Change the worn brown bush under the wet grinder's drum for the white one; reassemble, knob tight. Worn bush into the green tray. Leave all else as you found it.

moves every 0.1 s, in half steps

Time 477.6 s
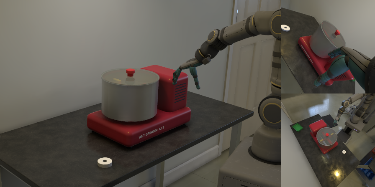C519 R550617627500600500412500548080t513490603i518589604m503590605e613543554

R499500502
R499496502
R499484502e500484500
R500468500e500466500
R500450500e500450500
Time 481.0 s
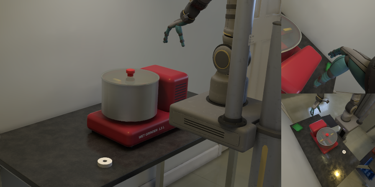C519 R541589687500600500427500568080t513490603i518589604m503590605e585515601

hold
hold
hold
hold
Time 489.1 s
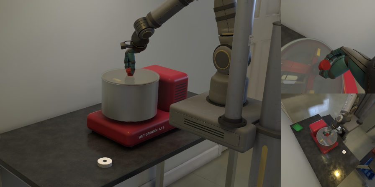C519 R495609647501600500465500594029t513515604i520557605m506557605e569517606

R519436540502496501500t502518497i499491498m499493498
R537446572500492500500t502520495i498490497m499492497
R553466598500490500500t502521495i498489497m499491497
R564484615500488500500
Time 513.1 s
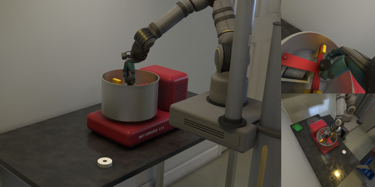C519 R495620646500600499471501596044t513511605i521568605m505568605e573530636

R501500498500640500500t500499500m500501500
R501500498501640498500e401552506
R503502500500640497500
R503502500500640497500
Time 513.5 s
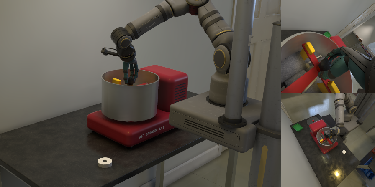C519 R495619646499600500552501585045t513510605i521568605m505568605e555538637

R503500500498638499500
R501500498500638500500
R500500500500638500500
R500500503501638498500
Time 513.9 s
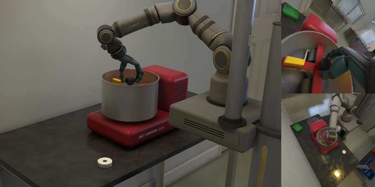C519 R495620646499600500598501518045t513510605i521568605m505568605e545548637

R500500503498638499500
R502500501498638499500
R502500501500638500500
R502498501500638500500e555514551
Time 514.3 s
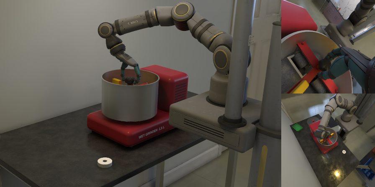C519 R495620646500600500580500440045t513510605i521568605m505568605e545553641

R502500501500638500500e581520566
R502500501498638499500e607528574
R502498501498638499500e625530570
R502498501500640500500e639532560
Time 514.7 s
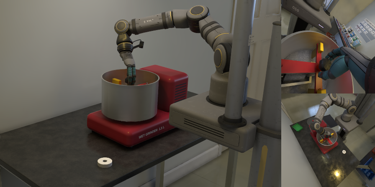C519 R495620646501600500520500402045t513510605i521568605m505568605e561557653

R502496501502640501500e646532546
R500496500500640503500e639506521
R498494499500638503500
R498496499500618503500
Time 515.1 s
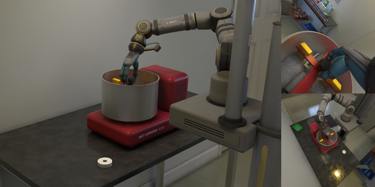C519 R495620646501600500433501426045t513510605i521568605m505568605e584558658

R501498498500574503500
hold
hold
hold
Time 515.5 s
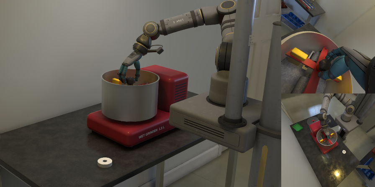C519 R495620646500600500418500443045t513510605i521568605m505568605e590551654

hold
Rt500505500i499495500m500495500
R500500500500498500500
Rt500505500i500495500m500495500
R499500502500490500500t500505500i500495500m500495500
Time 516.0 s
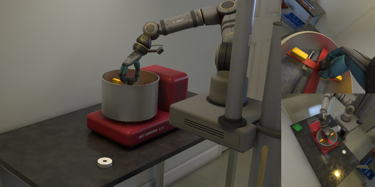C519 R495620646500600500418500442037t513514605i520563605m505563605e590552654

R499498502500452500500t500499500i500495500m500495500
R499498502500408500500i500495500m500499500
R500500500500376500500t500505499i500498499m500498499
R502500501500364500500t500514498i499494499m500495498
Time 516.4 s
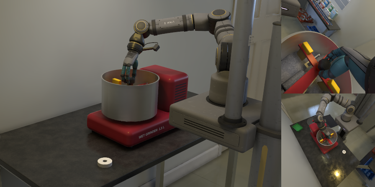C519 R495620646500600500458500409034t513514605i520562606m505561605e582561658

R502500501500362500500t501521495i499490497m500491497
R503500500500360500500t501520495i499489497m500491497
R503500500500360500500t501520495i499487497m500489497e380530470
R503500500501360498500
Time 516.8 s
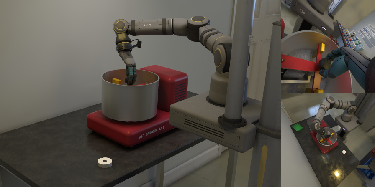C519 R495620646499600500530500405032t513517604i520562605m505561605e562567656

R502500501501362498500e406484449
R502500501501362498500e422448441
R500498503500362500500e443422436
R500498503500360500500e463412435
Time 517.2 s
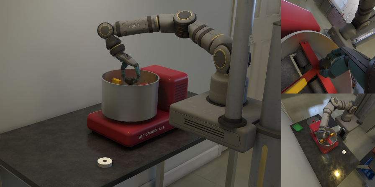C519 R495620646500600499594500467031t513517604i520562605m505560605e547562647

R500498503502360501500e483410440
R500500503502360501500
R499500504500362500500
R499500504499360502500
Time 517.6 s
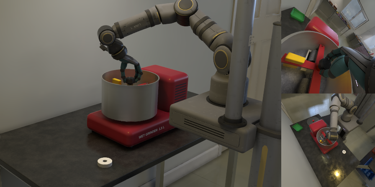C519 R496620646500600500588500548031t512517604i520562605m505561605e546549639

R498500503499360502500
R499500502499360502500
R499500502499360502500
R499500502499360502500t505519495m500489496
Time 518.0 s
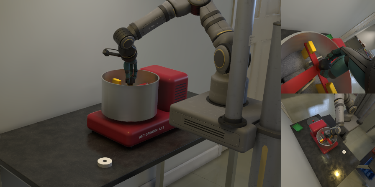C519 R495619646500600499524500597032t511516604i520561605m505561605e557538638

R499500502499360502500e605452500
R498500499499360502500
R498500499499360502500
R500502497499360502500t505522495i499490498m500491497e609500518
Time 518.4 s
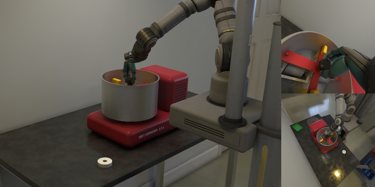C519 R495619647501600500444500583032t512515604i520560605m505559605e575531638

R501502496499370502500
R501502496496380502500e585540539
R500500497499404502500
R500500497498440503500
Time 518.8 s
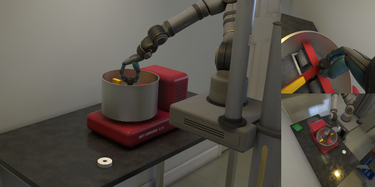C519 R495619647501600500405501530032t514516604i520561605m505559605e590536643

hold
hold
hold
hold
R501500496498502499500t501512498i499494499m500495499
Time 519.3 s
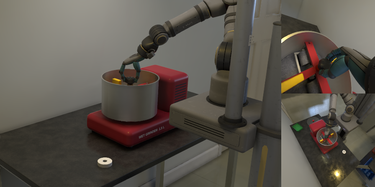C519 R495619647500600500403500524032t514515604i520561605m505559605e592539646

R501498496498510499500t500501500i500499500m500499500
R501500496498538499500t500499500i500501500m500501500
R501500496498572499500t500499500i500502500m500501500e452448457
R502500497500602500500t501499500i500502500m500502500
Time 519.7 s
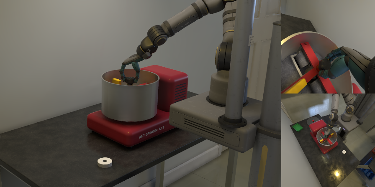C519 R495619646501600499412501548036t513513605i520563606m505562605e588534642

R500500500500622500500t501498500i500503500m500502500
R500500503502634501500t500496500i500505500m500505500e403488474
R502498501500638500500t499497500m500506499
R502498501501640498500m500504500
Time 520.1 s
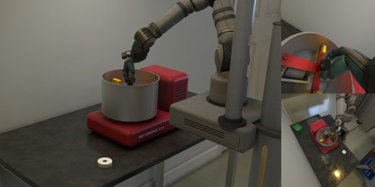C519 R495619646499600499471501596044t513510605i520567606m505568605e573530637

R503500500501640498500t499500500
R503500500501640498500e397552504
R504502498500640497500
R503500500500640497500
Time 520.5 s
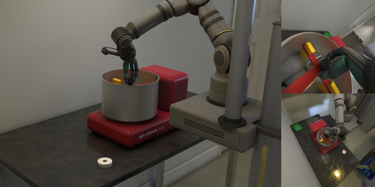C519 R495619646499600499552501585045t513510605i520568606m505568605e556538637

R503502500500640497500
R502500501500638497500
R502500501501638498500
R502498501500638500500
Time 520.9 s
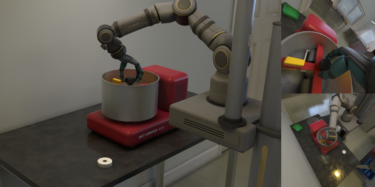C519 R495619646500600499596500529045t513510605i520568606m505568605e545548638

R500500500500638500500
R502500501500638500500
R500500503500638500500
R500498503500638500500e552518551
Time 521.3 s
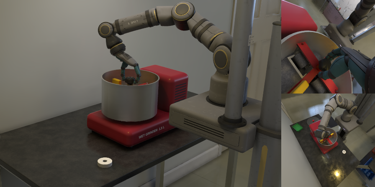C519 R495619646499600500580501440045t513510605i520568606m505568605e546553641

R502500501498638499500e581522566
R502500501498638499500e605528573
R503498500498640499500e625530570
R502498501500640500500e639532560
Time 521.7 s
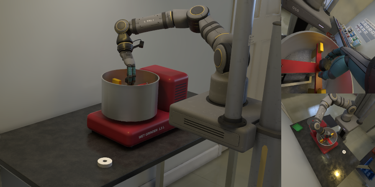C519 R495620646501600500509500400045t513510605i520568606m505568605e561557653

R500496500499640502500e646534546
R500496500500638503500e639506521
R498496499500638503500
R501496498500618503500
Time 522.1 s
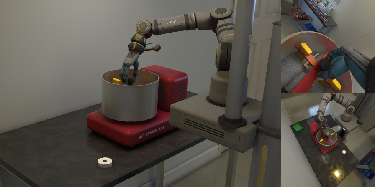C519 R495619646501600500433500426045t513510605i520568606m505568605e584559658

R501498498500574503500
hold
hold
R499500502500500500500
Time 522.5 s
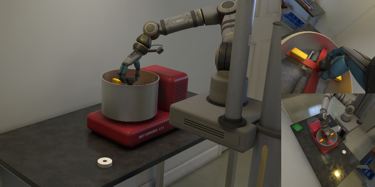C519 R495619646500600500418500443045t513510605i520568606m505568605e590552654

hold
Rt500505500i500495500m500495500
R500500500500498500500
Rt500505500i500495500m500495500
Rt500499500i500494500m500495500
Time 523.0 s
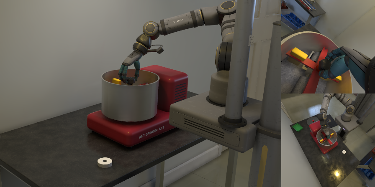C519 R495619646500600500418500442037t513513605i520563606m505563605e590552655

R500500500500478500500t500499500i500494500m500495500
R500500500500436500500i500496500m500495500
R500500503500394500500t500505499i500498499m500499499
R502500501500368500500t501513498i499494498m500496498
